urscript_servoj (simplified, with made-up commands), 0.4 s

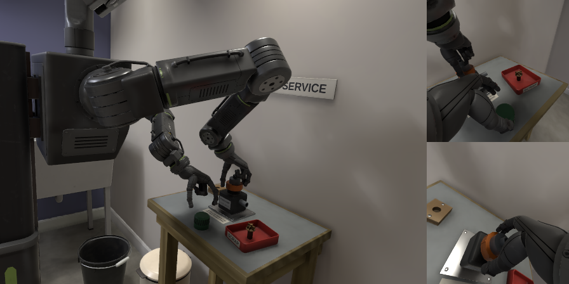R joints 112 25 -135 118 51 -63 121, 495 -114 99, -1 0 -100, 97 -23 -1, 68, tips 13 0 105, 20 81 105, 5 81 105, -8 34 52, -18 33 47. L joints 79 9 -113 120 20 -65 131, 348 -148 74, -11 -49 -87, -98 22 0, 62, tips 13 -2 104, 19 -76 105, 5 -77 105, -8 -34 55, -18 -33 50. Torso joints 736. Camera -112 -748 421, 61 76 -21, 79 -61 9
right: servoj([1.9496, 0.4434, -2.3569, 2.0605, 0.8980, -1.1013, 2.1038])
right: rq_move(39)
right: set_thumb([0.013, 0.000, 0.105])
right: set_index([0.020, 0.081, 0.105])
right: set_middle([0.005, 0.081, 0.105])
right: set_ring([-0.008, 0.034, 0.052])
right: set_little([-0.018, 0.033, 0.047])
left: servoj([1.3815, 0.1570, -1.9657, 2.0906, 0.3404, -1.1361, 2.2850])
left: rq_move(60)
left: set_thumb([0.013, -0.002, 0.104])
left: set_index([0.019, -0.076, 0.105])
left: set_middle([0.005, -0.077, 0.105])
left: set_ring([-0.008, -0.034, 0.055])
left: set_little([-0.018, -0.033, 0.050])
set_torso([0.736])

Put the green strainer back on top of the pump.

right: servoj([1.8918, 0.7436, -2.3146, 1.9881, 1.0453, -0.4603, 0.8136])
right: rq_move(59)
right: set_thumb([0.013, 0.002, 0.104])
right: set_index([0.020, 0.077, 0.105])
right: set_middle([0.005, 0.076, 0.106])
right: set_ring([-0.008, 0.034, 0.054])
right: set_little([-0.018, 0.033, 0.048])
left: servoj([1.3802, 0.1580, -1.9671, 2.0895, 0.3383, -1.1342, 2.2852])
left: set_ring([-0.008, -0.034, 0.054])
